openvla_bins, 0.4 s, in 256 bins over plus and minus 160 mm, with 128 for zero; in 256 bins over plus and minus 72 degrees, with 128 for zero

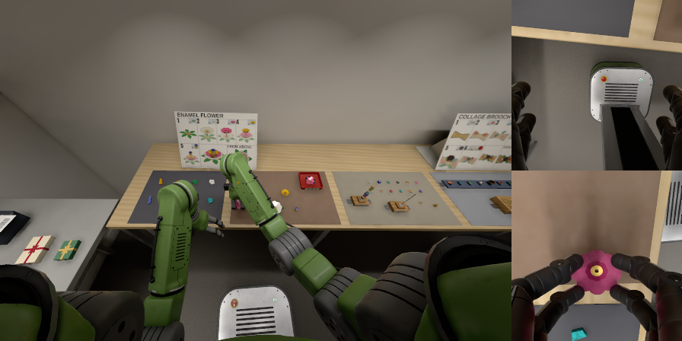R -71 140 762, 0 63 78, 0 78 -63, 26, tips 19 -20 146, 18 22 147, -18 21 147, -18 -21 147. L -201 229 637, 0 63 78, 100 -5 4, 126, tips 18 74 147, 18 -74 147, -18 -74 147, -18 74 147. Base. Camera 742, 0 -63 -78

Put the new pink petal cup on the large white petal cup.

171 128 127 128 128 128 23 128 128 128 128 128 128 128 128 128 128 128 128 128 128 128 128 128 128 255 128 128 128 128 128 128 128 128 128 128 128 128 128 128 128
